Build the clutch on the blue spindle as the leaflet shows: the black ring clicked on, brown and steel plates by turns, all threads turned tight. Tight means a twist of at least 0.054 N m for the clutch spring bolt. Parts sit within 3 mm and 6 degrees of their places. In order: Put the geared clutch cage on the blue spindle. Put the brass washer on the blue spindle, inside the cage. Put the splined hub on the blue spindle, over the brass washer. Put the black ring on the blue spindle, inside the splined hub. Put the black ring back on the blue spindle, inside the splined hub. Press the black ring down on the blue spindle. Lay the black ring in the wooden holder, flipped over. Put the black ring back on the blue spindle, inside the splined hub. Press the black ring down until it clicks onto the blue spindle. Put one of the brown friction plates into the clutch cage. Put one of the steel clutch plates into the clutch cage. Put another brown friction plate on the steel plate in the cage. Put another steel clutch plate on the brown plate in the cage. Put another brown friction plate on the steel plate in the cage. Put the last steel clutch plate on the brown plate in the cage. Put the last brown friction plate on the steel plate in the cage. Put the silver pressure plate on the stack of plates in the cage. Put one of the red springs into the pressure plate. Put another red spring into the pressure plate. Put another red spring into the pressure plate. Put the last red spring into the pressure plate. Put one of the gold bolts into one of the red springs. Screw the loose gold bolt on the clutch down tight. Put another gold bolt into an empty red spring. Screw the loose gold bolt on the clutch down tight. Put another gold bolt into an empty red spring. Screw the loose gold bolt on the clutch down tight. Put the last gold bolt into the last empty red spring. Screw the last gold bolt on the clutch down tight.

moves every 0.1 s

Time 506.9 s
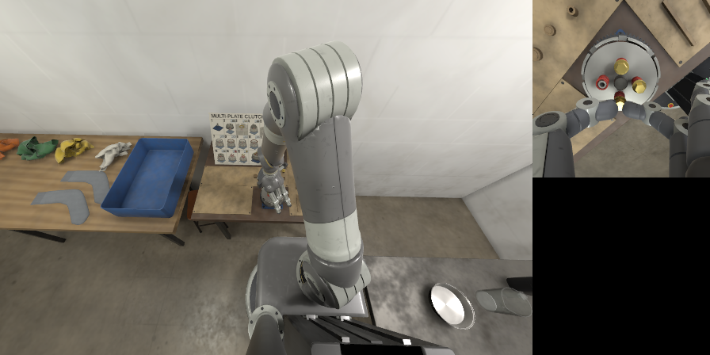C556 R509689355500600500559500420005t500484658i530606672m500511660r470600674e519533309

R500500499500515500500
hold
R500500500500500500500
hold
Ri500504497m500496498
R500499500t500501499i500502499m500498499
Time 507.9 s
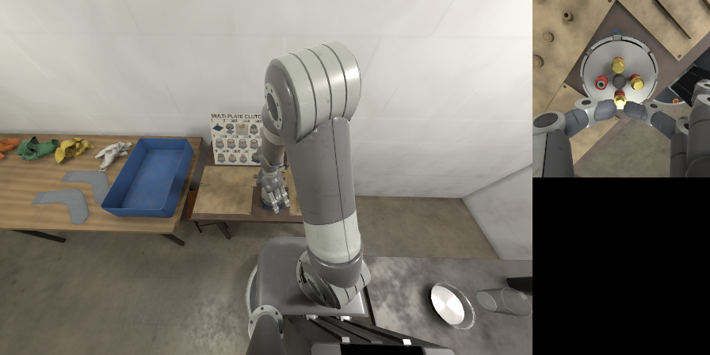C556 R508688355500600500561500421010t500481658i530606672m500514660r470600674e518533308

R501499500500461500500i500512491r500515491
R501499501500452500500i500509494r500519488
R501499501500448500500i500512490r500516489
R500500501500446500500r500510492e518499508
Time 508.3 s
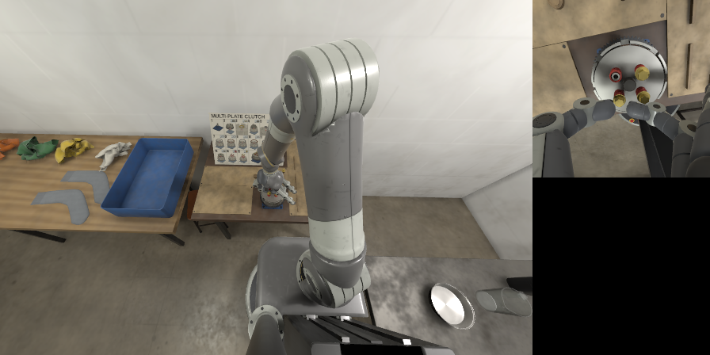C556 R509688355500600500599500484013t500480658i530617663m500517660r470620661e524533310

R500500501500445500500t500501500i500508493r500505495
R500500501500445500500i500506495r500503497
R499500500500445500500
R499500500500446500500
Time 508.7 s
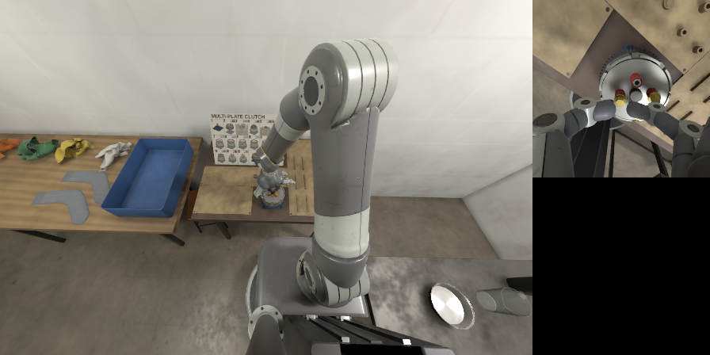C556 R509688356501600500576499564013t500481658i530625657m500517660r470624657e531533313

R500500501499446500500
R500500501499446500500
R500500500500445501500
R499500499500445501500e520504507
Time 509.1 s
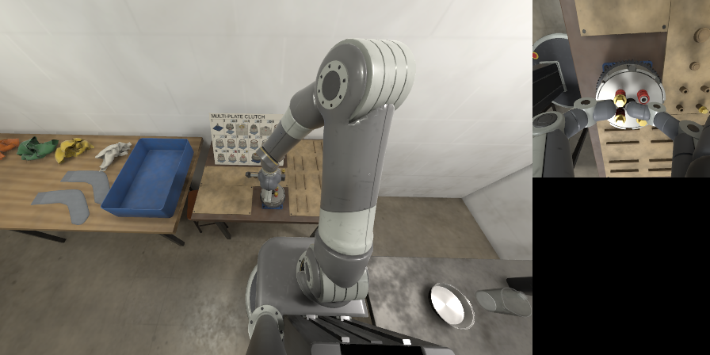C556 R508688356500600500502500600013t500481658i530625657m500517660r470624657e538534316

R499500500500445500500
R500500500500445500500
R499500499500446500500
R499500499500446500500
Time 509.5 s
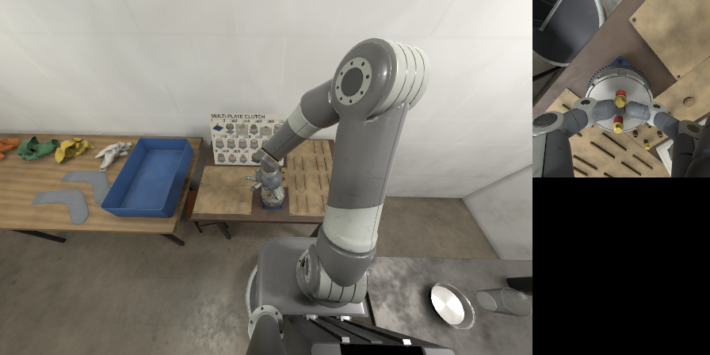C556 R508688356500600500426500567013t500481658i530625657m500517660r470624657e546535319

R500500500500445500500
R500500500500445500500
R500500499500445500500
R500500498500446499500e519508508
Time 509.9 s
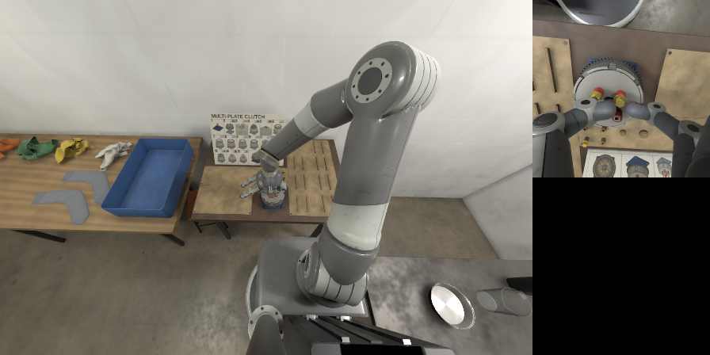C556 R508688355500600500401500489013t500481658i530625657m500517660r470624657e553538321

R500500499500448499500
R501501500500450500500
R501502500500453500500
R500502499500461500500
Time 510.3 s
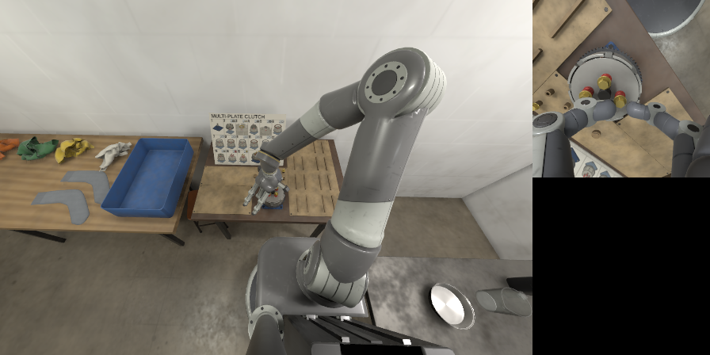C556 R508689355500600500435500424013t500481658i530625657m500517660r470624657e561541324

R500502499500471500500
R500502500500483500500
hold
hold
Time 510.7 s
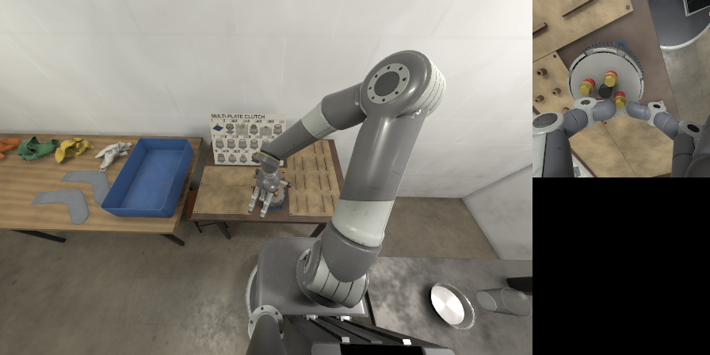C556 R508689355500600500453500412013t500481658i530625657m500517660r470624657e563543326

hold
Rt500505500m500495500
hold
Rm500495500
Rt500499500m500495500
